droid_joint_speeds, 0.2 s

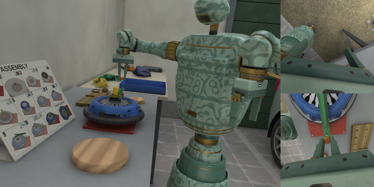R joints 106 82 -86 132 135 -112 33, 363 -328 192, 6 8 -100, 81 -58 0, 18. L joints 117 81 -99 126 136 -117 -4, 374 365 190, 1 1 -100, 100 3 1, 110. Torso joints 286. Base. Camera 1004 671 386, -60 -77 -23, -80 59 9

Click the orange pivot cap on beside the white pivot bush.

[-0.09, 0.02, -0.03, 0.03, -0.15, 0.12, -0.07, 1.00, 0.00, 0.00, 0.00, 0.00, 0.00, 0.00, 0.00, 0.00, 0.000, 0.000, 0.000, 0.00]
